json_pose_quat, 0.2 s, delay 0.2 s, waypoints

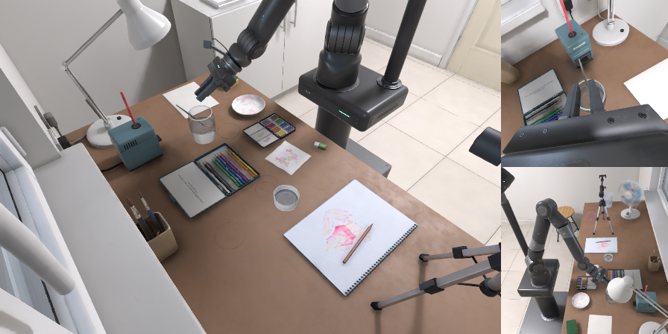R 575 -123 174, 75 -27 -61, -34 -94 0, 17. Camera 962 636 754, -40 -53 -74, -78 63 -3
{"arm": {"position": [0.575, -0.123, 0.174], "rotation": [0.077, 0.883, -0.156, 0.436], "gripper": 0.017}}

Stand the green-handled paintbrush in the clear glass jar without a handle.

{"arm": {"position": [0.544, -0.114, 0.214], "rotation": [0.079, 0.885, -0.151, 0.432], "gripper": 0.060}}
